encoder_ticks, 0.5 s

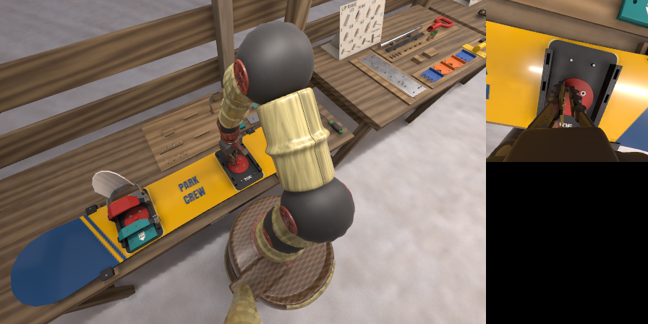R joints 11 -1 43 112 -1 26 -21, 420 -76 56, 0 -1 -100, 18 -98 1, 8. Torso joints 222. Base. Camera 27 152 867, 38 -28 -88, -59 -81 0
2173,2032,2538,3326,2039,2338,1814,8,222,0,0,2048

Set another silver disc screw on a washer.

2172,2031,2539,3327,2039,2335,1814,13,222,0,0,2048
